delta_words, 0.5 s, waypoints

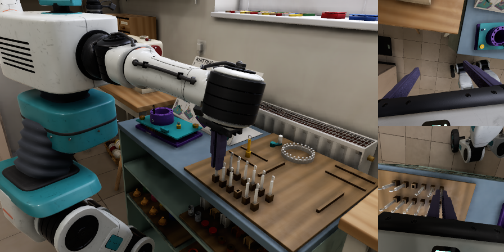R 90 445 715, 0 100 0, -59 0 81, 7. L -389 229 1255, 0 100 0, 79 0 -61, 128. Base. Camera 1236, 1 41 91, 100 -1 0

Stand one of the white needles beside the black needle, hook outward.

R left 13 up 39 away 21 cw 3 close 7 B500500500
